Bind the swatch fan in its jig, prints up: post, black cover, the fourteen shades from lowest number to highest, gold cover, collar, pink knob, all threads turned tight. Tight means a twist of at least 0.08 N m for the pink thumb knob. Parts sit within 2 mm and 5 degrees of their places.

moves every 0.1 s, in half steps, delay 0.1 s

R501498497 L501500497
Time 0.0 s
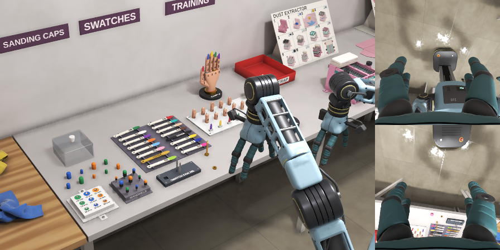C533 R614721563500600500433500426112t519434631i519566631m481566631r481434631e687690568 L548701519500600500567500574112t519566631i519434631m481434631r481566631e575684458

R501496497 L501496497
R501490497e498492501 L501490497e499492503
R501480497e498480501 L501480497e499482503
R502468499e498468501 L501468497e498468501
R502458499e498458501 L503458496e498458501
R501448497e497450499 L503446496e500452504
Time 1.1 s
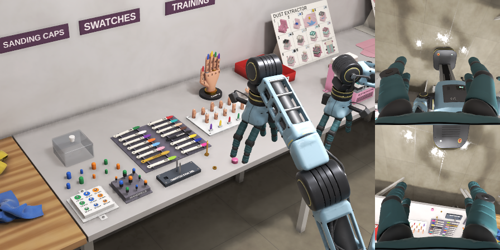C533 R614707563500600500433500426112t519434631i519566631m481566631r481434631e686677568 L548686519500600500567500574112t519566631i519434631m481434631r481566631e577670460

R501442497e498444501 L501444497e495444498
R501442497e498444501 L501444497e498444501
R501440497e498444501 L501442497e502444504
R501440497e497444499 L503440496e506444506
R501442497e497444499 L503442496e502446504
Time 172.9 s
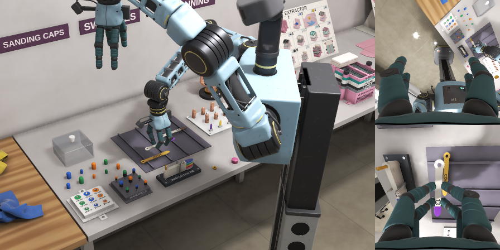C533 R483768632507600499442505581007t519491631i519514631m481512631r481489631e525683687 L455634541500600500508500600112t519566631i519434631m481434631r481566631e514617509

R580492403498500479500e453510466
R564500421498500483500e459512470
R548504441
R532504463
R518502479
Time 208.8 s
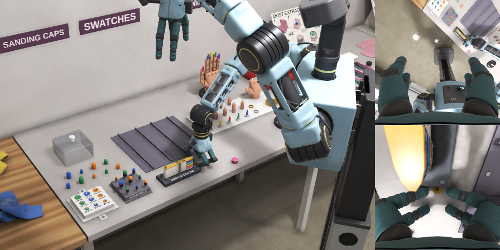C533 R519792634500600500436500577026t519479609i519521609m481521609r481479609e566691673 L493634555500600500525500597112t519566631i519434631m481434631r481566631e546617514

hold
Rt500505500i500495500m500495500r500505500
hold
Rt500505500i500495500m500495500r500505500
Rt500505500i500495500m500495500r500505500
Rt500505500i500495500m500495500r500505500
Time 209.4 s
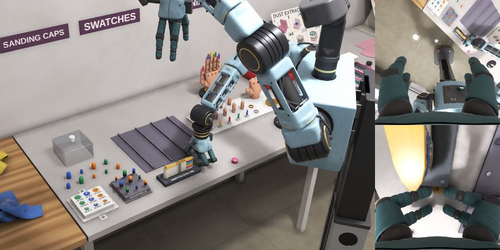C533 R519792634500600500436500577016t519484609i519516609m481517609r481484609e566691673 L493634555500600500525500597112t519566631i519434631m481434631r481566631e546617514

Rt500505500i500495500m500495500r500505500
Rt500505500i500495500m500495500r500505500
Rt500499500i500501500m500495500r500505500
Rt500499500i500501500m500495500r500505500
Rm500495500r500505500
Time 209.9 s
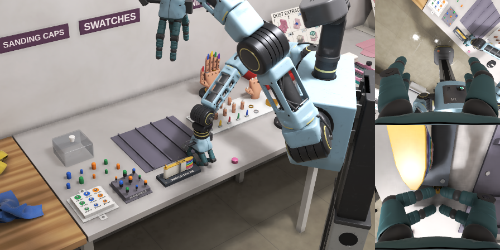C533 R519792634500600500436500577007t519489609i519512609m481509609r481491609e566691673 L493634555500600500525500597112t519566631i519434631m481434631r481566631e546617514

Ri500499500m500499500r500501500
Rt500502499i500497498m500499498r500501498
Rt500503498i500496497m500498497r500502497
Ri500496498
Rr500503498
R502498499t500502499i500496498m500497498
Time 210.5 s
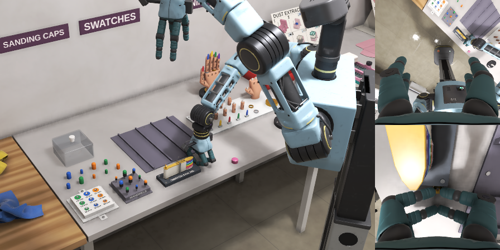C533 R519792634500600500436500577005t519490608i519511608m481507608r481493608e566691673 L493634555500600500525500597112t519566631i519434631m481434631r481566631e546617514

R502496499r500503498
R502492499
R502488499t500503499i500496498
R502482499
R502472499
R501462497
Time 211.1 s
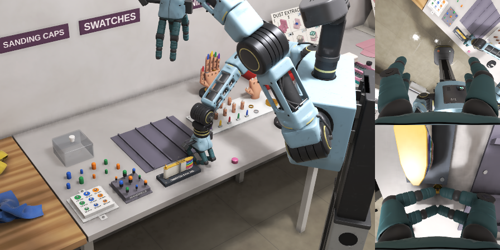C533 R519790634500600500436500577005t519490608i519511608m481506607r481494607e566690673 L493634555500600500525500597112t519566631i519434631m481434631r481566631e546617514

R501446497502502499500
R498428496
R488414486502504499500
R470410469501504497500
R448424449499504494500
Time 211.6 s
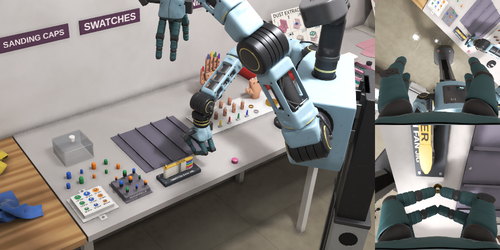C533 R518778633500600501438499578005t519490609i519511608m481506607r481494607e568684676 L493634555500600500525500597112t519566631i519434631m481434631r481566631e546617514

R427446430499504489500e432488436
R415472416498504488500e415504409
R410490412497506486500
R417500417497506486500
R429506427498506488500
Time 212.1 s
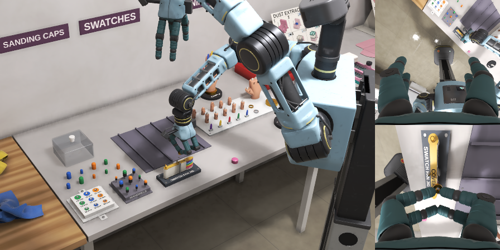C533 R502769619508600499440506580005t519490609i519511608m481506607r481494607e555682663 L493634555500600500525500597112t519566631i519434631m481434631r481566631e546617514

R447508442498504492500
R464510458
R477508474500502500500
hold
hold
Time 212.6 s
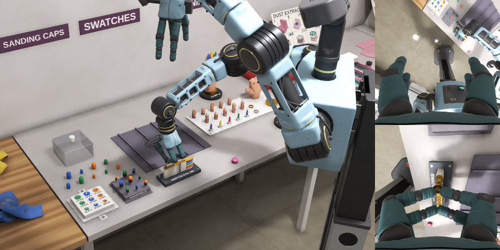C533 R493771609514599498443510581005t519490609i519511608m481506607r481494607e547688647 L493634555500600500525500597112t519566631i519434631m481434631r481566631e546617513

hold
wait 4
R501498502
hold
hold
R503498501
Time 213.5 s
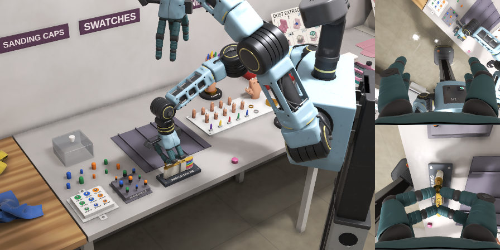C533 R492771608513599498443509582005t519490609i519511608m481506607r481494607e546688646 L493634555500600500525500597112t519566631i519434631m481434631r481566631e546617513

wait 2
R500504500
R500508500
R499510498
R502508499
R502506499
R504506500
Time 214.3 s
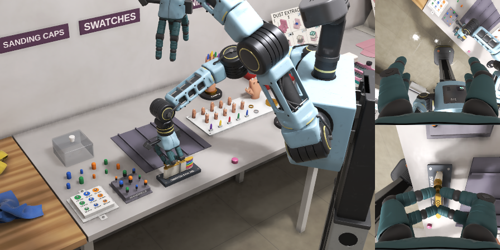C533 R492773609513599498443509582005t519490609i519511608m481506607r481494607e546689645 L493634555500600500525500597112t519566631i519434631m481434631r481566631e546617513

hold
hold
hold
hold
R502494499
R502490499
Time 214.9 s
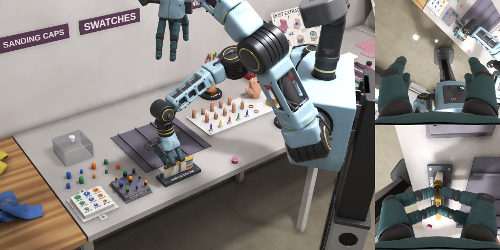C533 R492773609513599498443509582005t519490609i519511608m481506607r481494607e546689645 L493634555500600500525500597112t519566631i519434631m481434631r481566631e546617513

R502490499500498500500
hold
hold
hold
R503500501
R503504501
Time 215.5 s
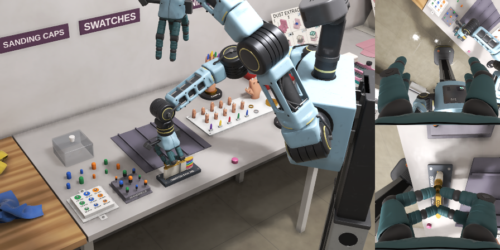C533 R492772608514599498442509581005t519490609i519511608m481506607r481494607e546689645 L493634555500600500525500597112t519566631i519434631m481434631r481566631e546617513

R503506501
R502506499
hold
hold
hold
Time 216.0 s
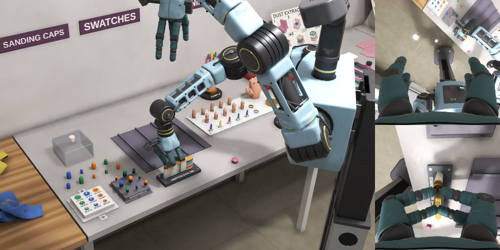C533 R492773608514599498442509581005t519490609i519511608m481506607r481494607e546689644 L493634555500600500525500597112t519566631i519434631m481434631r481566631e546617513

R503494501
R503490501
R503490501
hold
R502496499
R502498499
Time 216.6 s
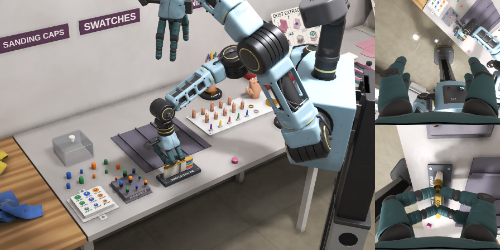C533 R492772609514599498442509581005t519490609i519511608m481506607r481494607e546689645 L493634555500600500525500597112t519566631i519434631m481434631r481566631e546617513

R502500499
R502504499
R504506500
R504506500
hold
hold
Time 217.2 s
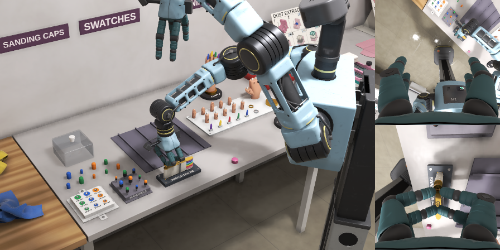C533 R492773608514599498442509581005t519490609i519511608m481506607r481494607e546689644 L493634555500600500525500597112t519566631i519434631m481434631r481566631e546617513

hold
R502494499
R502490499
hold
hold
R503496501
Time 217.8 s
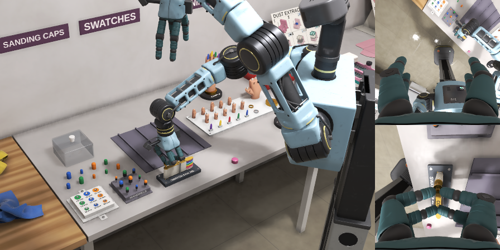C533 R492772608513599498442509581005t519490609i519511608m481506607r481494607e546689645 L493634555500600500525500597112t519566631i519434631m481434631r481566631e546617513

hold
R503500501
R502504499
R502506499
R504506498
hold
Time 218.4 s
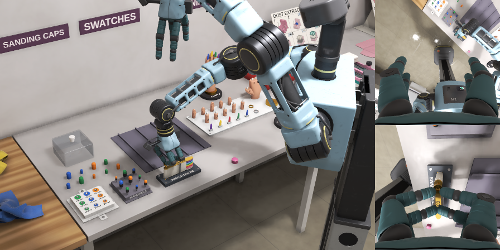C533 R492773608514599498442509581005t519490609i519511608m481506607r481494607e546689644 L493634555500600500525500597112t519566631i519434631m481434631r481566631e546617513

hold
R503500501
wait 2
R500502500500504500500
R497504499500508500500
R499508498
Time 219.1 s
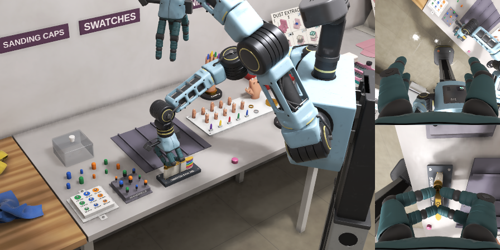C533 R492774608514599498443509582005t519490609i519511608m481506607r481494607e546690644 L493634555500600500525500597112t519566631i519434631m481434631r481566631e546617513

R500510500501504502500
R504512500501498511500
R507510501504494520500
R507506501503494523500
R507502501501496520500
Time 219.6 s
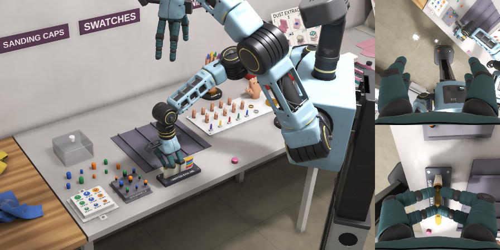C533 R491776608507600500443504582005t519490609i519511608m481506607r481494607e547690645 L493634555500600500525500597112t519566631i519434631m481434631r481566631e546617513

hold
R504500500501500506500
hold
hold
R502498499
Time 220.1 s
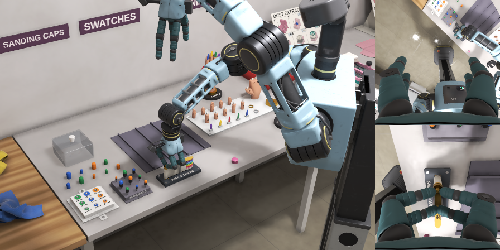C533 R492777608500600500442500581005t519490609i519511608m481506607r481494607e548688649 L493634555500600500525500597112t519566631i519434631m481434631r481566631e546617513

hold
hold
hold
R504498498
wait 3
Ri500495498m500497499r500503499
Rt500499504i500500506m500502507r500497507
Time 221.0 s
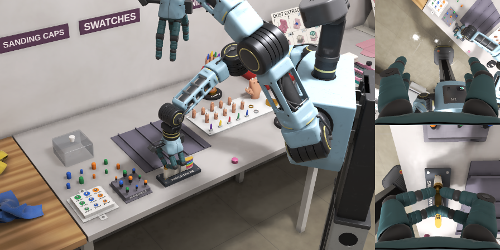C533 R492776608500600501442500582005t519490609i519511608m481506607r481494607e548688649 L493634555500600500525500597112t519566631i519434631m481434631r481566631e546617513

Rt500482518i500518519m500521521r500479521
Rt500461523i500542523m500545524r500455524
Rt500452517i500549518m500551517r500449517
Rt500461505i500541506m500543505r500457505
Ri500523499
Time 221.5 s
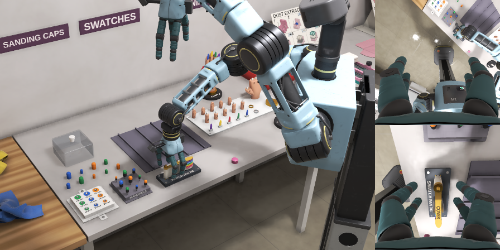C533 R492776608500600501442500582086t519447633i519550633m481549634r481451634e548688649 L493634555500600500525500597112t519566631i519434631m481434631r481566631e546617513

hold
hold
R502484499t500506499i500495499m500495499r500505499
R505466502500498500500t500512500i500489500m500489500r500512500
R518446508500484500500t500511500i500489500
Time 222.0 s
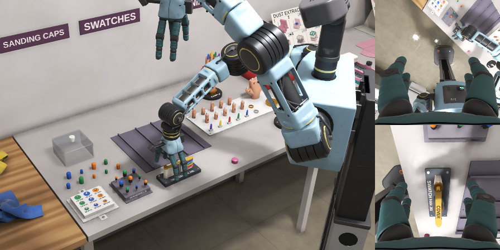C533 R492775608500600501442500581109t519438631i519562631m481563632r481437632e548688649 L493634555500600500525500597112t519566631i519434631m481434631r481566631e546617513

R538436521500470500500t500512500i500489500m500490500r500510500
R571448539500456500500t500511499i500489499m500490499r500510499
R603468556499446498500t500511499i500489499m500490499r500510499
R624486568499440498500t500512500i500489500m500490500r500510500
R633494572499436498500t500513501i500488500m500488500r500511500e581472597
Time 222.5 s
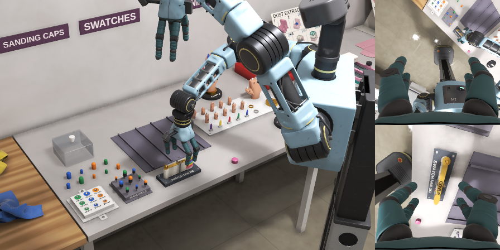C533 R501766613499600501426499568076t519455631i519547631m481548631r481452631e553681661 L493634555500600500525500597112t519566631i519434631m481434631r481566631e546617513

R635498571501434497500t500513500i500488500m500488500r500512500
R635500571501432497500t500511500i500488500m500489500r500511500
R635500571501432497500t500505500i500494500m500489500r500511500
R634502569501432497500t500503500i500495500m500495500r500505500
R630518565499436498500i500496500m500495500r500505500e628514561
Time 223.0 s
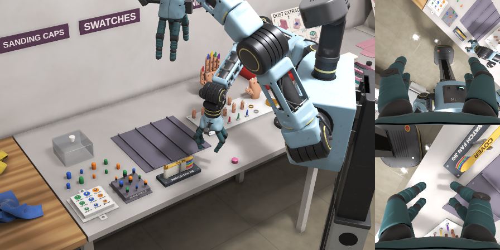C533 R530766629499600500403499523043t519472631i519531631m481531631r481469631e572676680 L493634555500600500525500597112t519566631i519434631m481434631r481566631e545617514

R621538561499440498500t500503499i500495499m500496499r500504499e627536548
R598560548501458497500t500507499i500491498m500491498r500509498e595544529
R572572537t500500501i500499500m500498500r500501500e562542515
R546566523t500498501e531536504
R530552514
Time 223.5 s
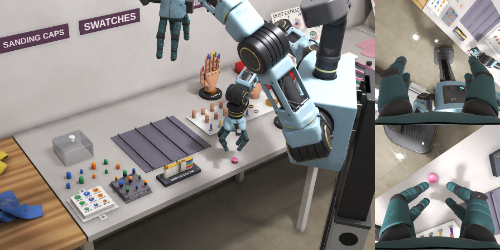C533 R550775640499600500400499491033t519475631i519525630m481525631r481475631e595681689 L493634555500600500525500597112t519566631i519434631m481434631r481566631e545617514

Rm500502500
hold
R504504500500500500500
hold
hold
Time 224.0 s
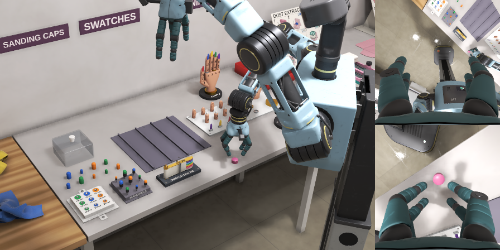C533 R553780641500600500400500491038t519473631i519527631m481527631r481473631e597685689 L493634555500600500525500597112t519566631i519434631m481434631r481566631e545617514

R501498497
R501498497
hold
hold
hold
R501500497
hold
hold
R499498498
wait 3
R499514494
R498526492500502500500
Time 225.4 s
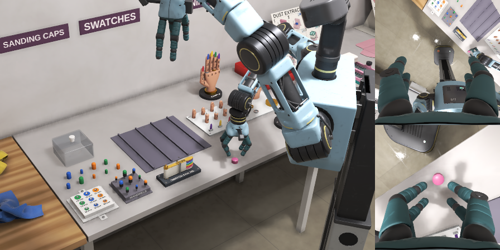C533 R553781641500600500400500491038t519473631i519527631m481527631r481473631e597685689 L493634555500600500525500597112t519566631i519434631m481434631r481566631e545617514

R498536492
R499532494
R502522495
R503512496
hold
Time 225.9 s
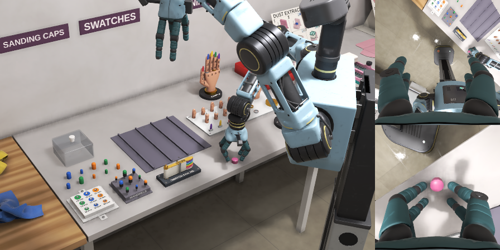C533 R552786640500600500400500492038t519473631i519527631m481527631r481473631e593687688 L493634555500600500525500597112t519566631i519434631m481434631r481566631e545617514

R502500499
hold
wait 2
Rt500507500i500494500m500495500r500506500
Rt500505500i500496500m500496500r500504500
Rt500506498i500492498m500492498r500508498
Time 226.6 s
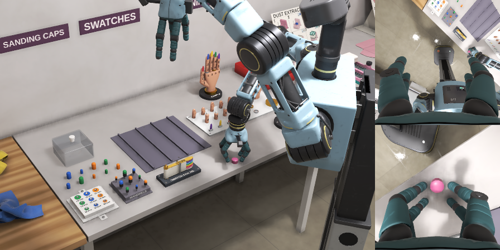C533 R552787640500600500400500491037t519473631i519527631m481527631r481473631e593688687 L493634555500600500525500597112t519566631i519434631m481434631r481566631e545617514

Rt500505500i500496500m500496500r500505500
Rt500505500i500496500m500496500r500505500
Rt500499501i500502501
Rm500497501r500504500
Rm500496501
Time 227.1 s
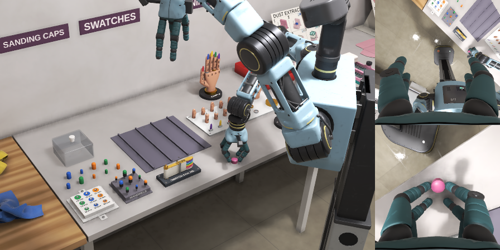C533 R552787640500600500400500491025t519481631i519522631m481519631r481482631e593688687 L493634555500600500525500597112t519566631i519434631m481434631r481566631e545617514

Rt500503499i500497499m500499499
Rt500509497i500488496m500491496r500509496
Rt500505500i500496500m500498500r500500501
Rt500502499i500496499m500497499r500503499
Rt500507497i500487496m500491497r500509497
